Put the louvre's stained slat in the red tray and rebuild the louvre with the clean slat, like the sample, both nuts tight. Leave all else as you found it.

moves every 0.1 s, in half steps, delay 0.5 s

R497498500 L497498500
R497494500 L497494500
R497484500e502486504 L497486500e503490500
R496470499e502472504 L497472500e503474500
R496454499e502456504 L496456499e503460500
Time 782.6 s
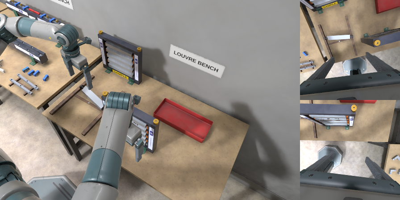C552 R481692345500600500577500436128e465628261 L420705440500600500577500436128e340650466

R496440499e500446506 L496442499e503450500
R496432499e499440507 L496432499e503444497
R497434500e500442506 L497434500e503444497
R497440500e500444506 L497440500e504446498
R497446500e503446506 L497446500e503450500
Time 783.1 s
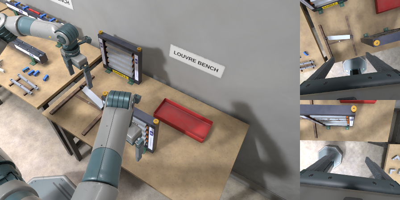C552 R481689345500600500577500436128e465624261 L420703440500600500577500436128e340646466

R497444500e503446506 L497444500e503448500
R496446499e503446506 L496446499e503450500
R496446499e502446504 L496446499e503450500
R496446499e502446504 L496448499e503450500
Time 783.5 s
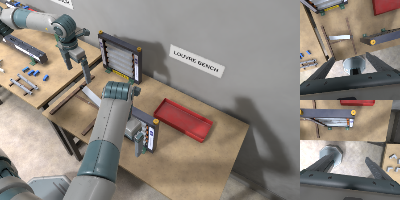C552 R481679345500600500577500436128e465615261 L420692440500600500577500436128e340637466

R497444500e503446506 L497446500e503450500
R497444500e503446506 L497446500e503450500
R497446500e503446506 L497446500e503450500
R496446499e502446504 L496446499e503450500
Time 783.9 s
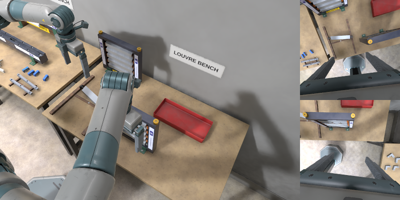C552 R481671345500600500577500436128e465608261 L420684440500600500577500436128e340630466

R496452499e504448504 L496450499e501452501
R496462499e506456503 L496462499e503460503
R496476499 L497478500
hold
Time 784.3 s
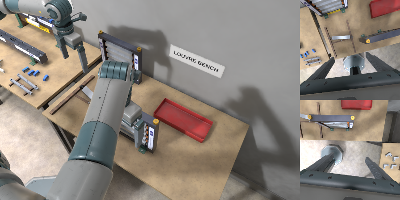C552 R481661345500600500577500436128e465597261 L420675440500600500577500436128e340619466

L497496500
hold
hold
hold
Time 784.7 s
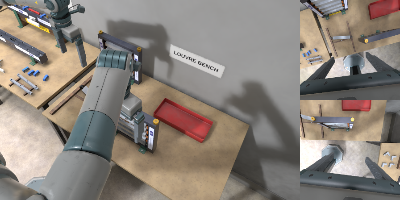C552 R481654345500600500577500436128e465590261 L420667440500600500577500436128e340612466

hold
B501498501
R497498500 B504491502
B509481505
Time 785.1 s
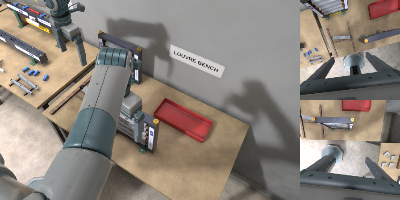C552 R481654345500600500577500436128e465590261 L420667440500600500577500436128e340612466

B514470508
B518460510
B522452512
B525447514
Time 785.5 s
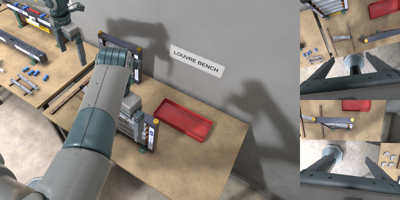C552 R482653345500600500577500436128e467589261 L420666440500600500577500436128e341611466

B527444515
B528442516
B528442516
B527443515
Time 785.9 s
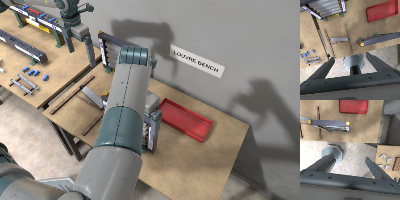C552 R499654345500600500579500439128e486589261 L435667438500600500579500439128e354612462

B525447514
B522454512
B518462510
B513470508
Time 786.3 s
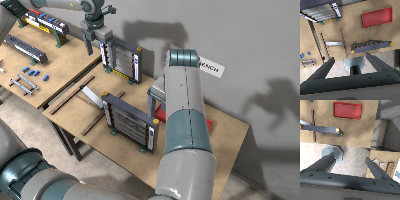C552 R522654346500600500581500442128e508590261 L454667436500600500581500442128e370611457

B509480506
B504491503
hold
hold
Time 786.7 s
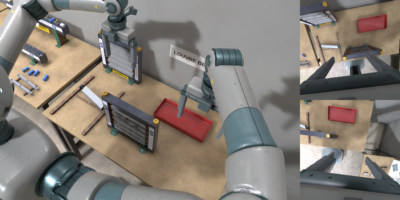C552 R548654348499600500584501446128e540589263 L476667435499600500584501446128e392611452

hold
hold
hold
hold
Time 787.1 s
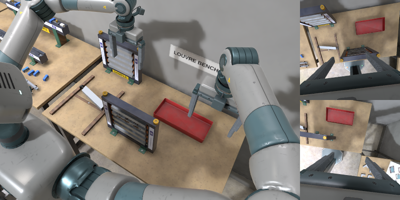C552 R553654349500600500585500447128e547589263 L480667435500600500585500447128e395611451

hold
R494494495501502499500 L492496500
R497494492501506499500
R503496484500510500500
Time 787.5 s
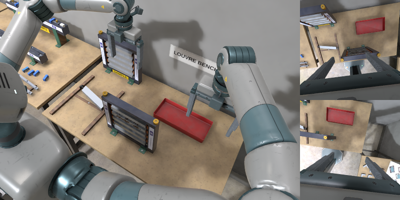C552 R552653349500600500585500447128e547589263 L479667435500600500584500447128e396611451

R509500481500512500500
R513500477501514501500
R511500473503518500500e496508475
R513498468503520500500e494508471
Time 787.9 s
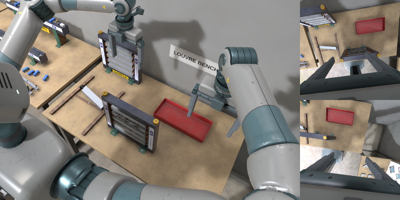C552 R552653348500600501584500446128e547590262 L479666435500600500585500447128e396611451

R512500465503524500500e494510468
R514502461503526500500e495516466
R516506458503528503500e497522462
R519508455503530503500e497526459
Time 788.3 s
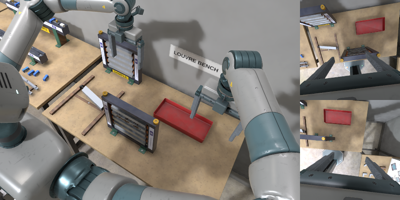C552 R554654345500600501580501440128e547591260 L479666435500600500584500447128e396611451

R517510454504534504500e498530458
R516512452504536504500e498532458
R513516453504536504500e499536456 L496498499
R513520453503536506500e499540456
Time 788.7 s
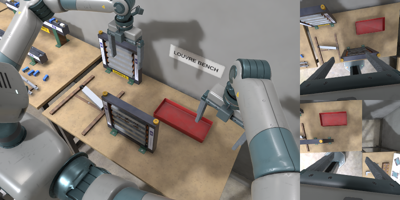C552 R557654340500600503571503430128e546593254 L479666435500600500585500447128e396611451

R512524454503536506500
R511526456503538508500
R508530459503540508500
R505534464503540511500e505556464
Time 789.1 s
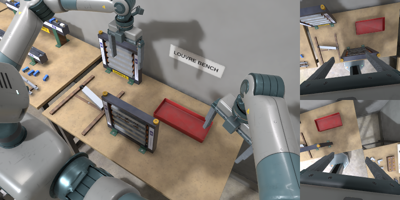C552 R561657331498600507554507416128e545600244 L479666435500600500584500447128e396611451

R503538467503538511500e508562470
R500540473502538513500e513566474
R498542479502536513500e513568477
R495544485501536514500e515568481
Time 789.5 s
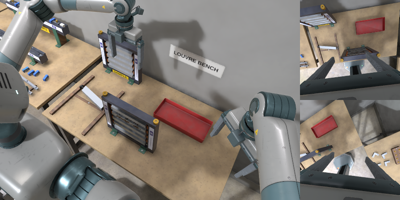C552 R563661324495599510534511407128e545609236 L479666435500600500584500447128e396611451

R492546490501534514500e518570489
R490546496499534513500e521570498
R488546505498532514500e524572503
R485544511498530514500e527572511
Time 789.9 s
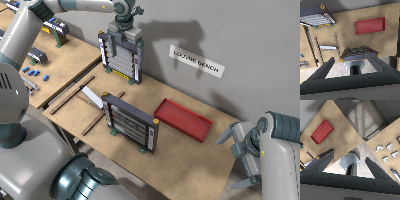C552 R564667320491599513514515402128e546617231 L479666435500600500584500447128e396612451

R485542516496528513500e529572516
R483538522496526513500e531568523
R479536527495526512500e531562528
R479532532493524510500e533554535
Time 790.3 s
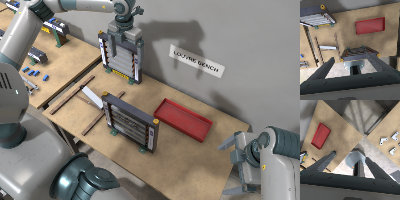C552 R564675318486598516493515401128e548628228 L479666435500600500584500447128e396611451

R479530535493524507500e533550538
R478526537492522506500e536546543
R479522538492520506500e533540546
R478516539490518505500
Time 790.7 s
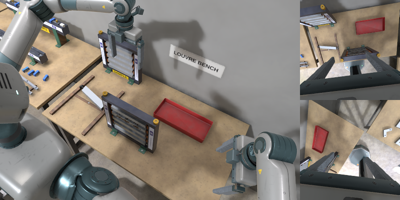C552 R562682321480596517476512404128e552639230 L479666435500600500584500447128e396611451

R478514539490518502500
R478510539490518499500e528518552
R481506539491518498500e527510551 Le503498500
R482502538491518498500e525502553 Le501498499
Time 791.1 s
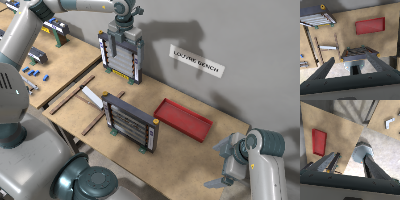C552 R558688328478596516461506408128e558649237 L479666435500600500585500447128e396611451

R483500536490516496500e524500554
R485496535490516493500e522494553
R485494532490516493500e520490550
R487492529491514492500e517486547
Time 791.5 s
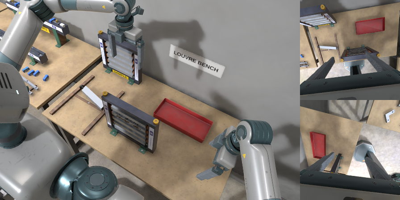C552 R555690333478597513452501412128e561652243 L479666435500600500584500447128e396611451

R488490525491514492500e515482546
R490488523492514490500e513480542
R493488520492514490500e512478540
R494488519494512489500e510480536
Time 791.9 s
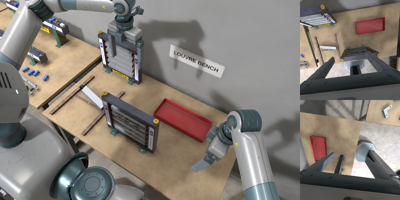C552 R553691339482598509444497417128e565652252 L479666435500600500585500447128e396611451

R495488517494512489500e509476535
R495488514495512490500e507480531
R495486512495512490500e506478529
R496488510495510490500e505480524
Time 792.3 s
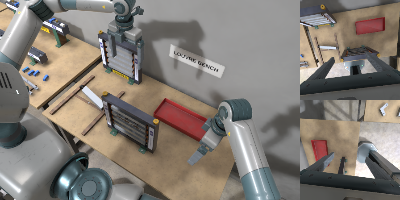C552 R552690344487599506437496422128e568649259 L479667435500600500585500447128e396611451

R496488507497508492500e503478524
R497488506498508493500e502484518
R497490506497506494500e502482515
R499492504497506494500e504490514
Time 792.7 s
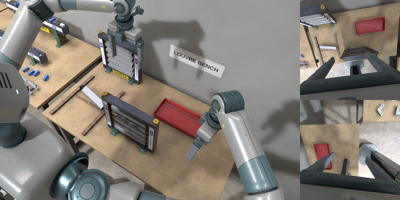C552 R551688347494600503431497428128e569644265 L479666435500600500584500447128e396611451

R497494503498504496500e502492513
R499494501e500492508
Re500496506
R497496500
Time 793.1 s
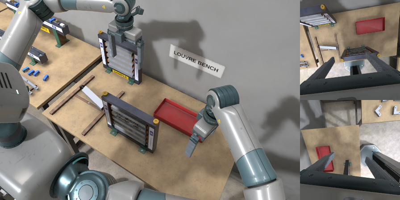C552 R551686348498600501428499431128e570642267 L479666435500600500584500447128e396611451

hold
R496498499
hold
hold
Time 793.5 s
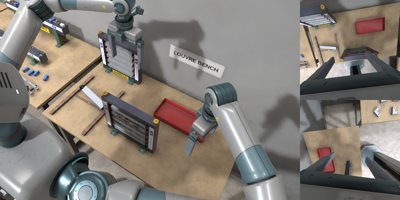C552 R552686349500600500426500432128e570640269 L479666435500600500584500447128e396611451

hold
hold
R494496500
R493496499
hold
R494496497
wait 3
R489500506500514500460 L491504498500506500460
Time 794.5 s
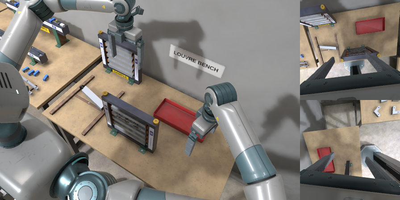C552 R551686349500600500426500432128e570640269 L479666435500600500585500447128e396611451

R480502517500532500460 L484510497500512500460
R465508533499560499460 L473524494500524500460
R453512546499584499460 L461536492500536500460
R442516555501602499463e508480569 L450548487500550500472
R436516558501612499500e505474575 L440556486500560500500
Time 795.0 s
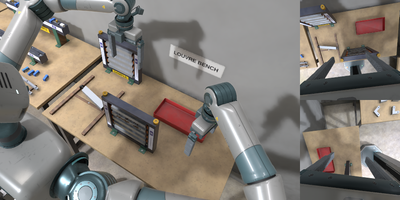C552 R551685349500600500426500432128e570640269 L479666435500600500585500447128e396611451

R435516560501618499500e504470576 L435562482500566500500
R435516560501620499500 L434564481500568500500
R435518560500620500500 L434566481499568499500
R435518560500618500500 L434566484499568499500
